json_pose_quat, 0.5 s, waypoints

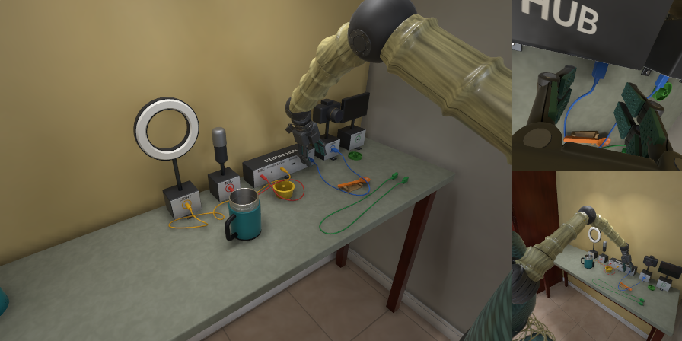R 909 -362 76, 1 -37 -93, 0 -93 37, 65. Base. Camera 147 355 624, 74 -44 -51, -53 -85 -4
{"arm": {"position": [0.909, -0.362, 0.076], "rotation": [0.190, 0.982, 0.002, 0.003], "gripper": 0.065}, "base": [0.000, 0.000, 0.000]}

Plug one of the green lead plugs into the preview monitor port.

{"arm": {"position": [0.829, -0.434, 0.095], "rotation": [0.119, 0.961, -0.250, -0.028], "gripper": 0.075}}
